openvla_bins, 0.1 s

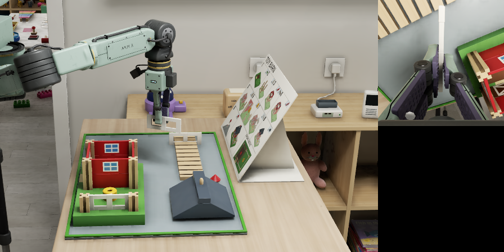R -84 -24 1802, -1 93 37, -34 35 -87, 5. Base. Camera 815, 2 -93 -37

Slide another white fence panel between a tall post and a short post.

119 130 116 127 139 134 0 128 128 128
